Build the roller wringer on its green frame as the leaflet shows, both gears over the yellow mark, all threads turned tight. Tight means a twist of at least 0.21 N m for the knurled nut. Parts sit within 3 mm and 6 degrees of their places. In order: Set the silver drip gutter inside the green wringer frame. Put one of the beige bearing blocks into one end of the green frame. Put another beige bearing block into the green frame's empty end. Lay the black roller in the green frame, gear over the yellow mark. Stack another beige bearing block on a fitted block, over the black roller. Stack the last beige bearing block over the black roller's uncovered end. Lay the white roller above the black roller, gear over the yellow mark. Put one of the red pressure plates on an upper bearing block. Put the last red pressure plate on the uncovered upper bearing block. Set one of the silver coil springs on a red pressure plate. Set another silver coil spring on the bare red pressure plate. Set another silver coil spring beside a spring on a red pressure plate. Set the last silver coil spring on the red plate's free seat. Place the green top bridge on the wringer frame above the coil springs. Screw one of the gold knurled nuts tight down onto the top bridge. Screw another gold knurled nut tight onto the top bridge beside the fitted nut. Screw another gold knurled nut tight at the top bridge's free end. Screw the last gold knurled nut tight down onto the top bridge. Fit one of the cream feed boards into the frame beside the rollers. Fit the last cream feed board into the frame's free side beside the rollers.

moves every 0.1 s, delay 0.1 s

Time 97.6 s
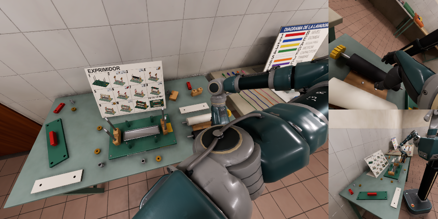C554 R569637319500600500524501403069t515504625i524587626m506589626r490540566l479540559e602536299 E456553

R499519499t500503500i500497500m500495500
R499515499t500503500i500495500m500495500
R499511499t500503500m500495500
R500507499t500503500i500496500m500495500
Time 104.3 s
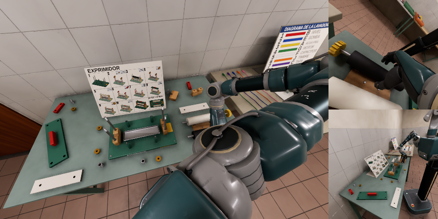C554 R569640319499600500524500403066t515505625i524586625m506586625r490541566l479539560e601537301 E456553

R499510499t500503500i500495500m500495500
R499507499t500503500i500495500m500495500
Rt500504500i500495500m500495500
R500501499t500504500i500495500m500495500
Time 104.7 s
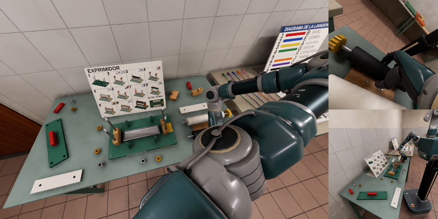C554 R569644319499600500524500403056t515509625i524579625m506580626r490541566l479539560e600539303 E456553

Rt500504500i500495500m500495500
Rt500504500i500495500m500495500
Rt500504500i500501500m500499500
Rt500505500i500501500
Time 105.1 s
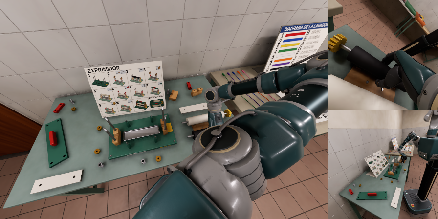C554 R569644318499600500524500403047t515513625i524575625m506576626r490541566l479539560e600538303 E456553

Rt500505500
Rt500505500
R499498500t500501500
R499496500t501511498i499494499m500493498r500500498l500500499
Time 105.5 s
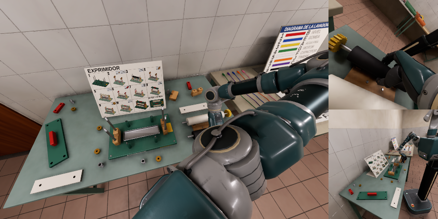C554 R569644319499600500524500403045t515517625i524577626m506577626r490541566l479539560e600538303 E456553

R499489499t502523495i499487498m499487496r500500497l500500497e504498493
R499481499t503531491i498483496m499482494l501500497
R499481498i499484497r500500497
R499484498t502532491i499483497m500483495r500500497l501501497
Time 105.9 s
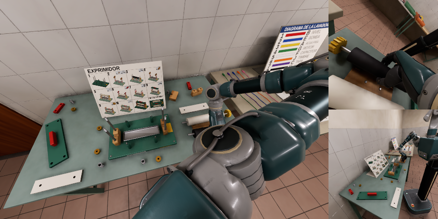C554 R569638318499600500524501403041t516519625i523575625m506575625r490541563l479539556e602537300 E456553

R499490499
Rt502532490r500500497
Rr500500497l500500498
hold
